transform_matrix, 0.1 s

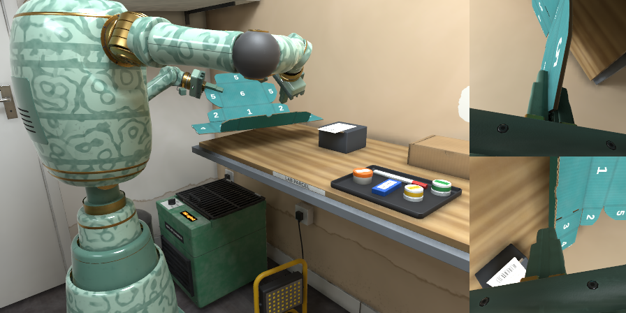R 505 -297 211, 42 57 -71, 7 76 65, 0. L 554 82 204, 65 -69 -32, 23 58 -78, 2. Base. Camera -337 -1040 396, 61 73 -31, 75 -66 -5
right matrix: -0.904 0.071 0.421 0.505 0.324 0.757 0.567 -0.297 -0.278 0.649 -0.708 0.211; gripper: 0.000
left matrix: -0.727 0.234 0.646 0.554 -0.428 0.581 -0.692 0.082 -0.537 -0.780 -0.322 0.204; gripper: 0.002
base: 0.000 0.000 0.000

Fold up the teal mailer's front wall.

right matrix: -0.901 0.068 0.428 0.506 0.328 0.752 0.572 -0.297 -0.283 0.656 -0.700 0.209
left matrix: -0.812 0.370 0.452 0.568 -0.237 0.497 -0.834 0.091 -0.534 -0.785 -0.316 0.203; gripper: 0.000
